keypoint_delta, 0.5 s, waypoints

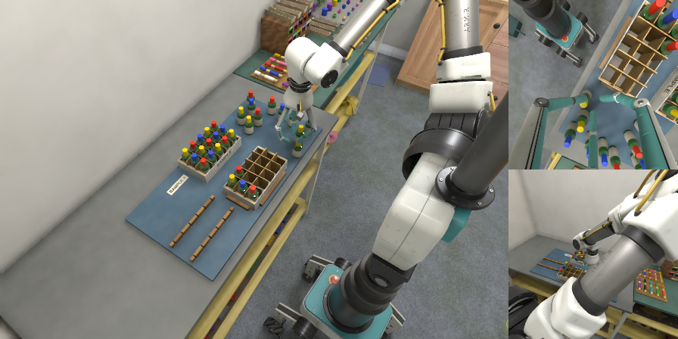R 123 728 674, 1 100 0, -84 0 55, 29, tips 0 -21 199, 19 10 199, -18 10 199. Base. Camera 1666, 0 80 60, 100 0 0

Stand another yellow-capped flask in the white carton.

R523507514494501501501501496t500500500i500500500m500500500 B500500500
